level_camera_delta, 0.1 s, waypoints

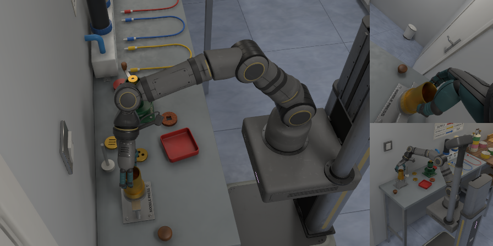R -150 960 579, 0 100 0, -14 0 -99, 46, tips 13 8 105, 18 68 105, 3 67 105. Base. Camera 1118, -1 79 62, 100 1 0

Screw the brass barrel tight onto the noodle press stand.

R500499500500579499480t503541488i499474494m500487497 B500500500
